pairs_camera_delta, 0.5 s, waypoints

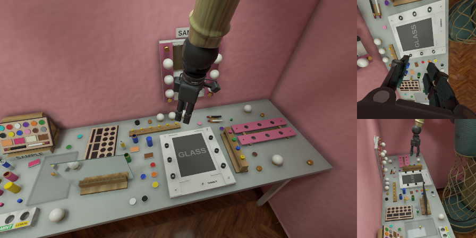R 22 -23 575, -13 61 78, -28 73 -62, 45. Camera 1541, 0 -70 -72

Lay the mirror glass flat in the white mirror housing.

position x=-183 y=+24 z=+33 rotation rx=+12.6 ry=-16.6 rz=-2.5
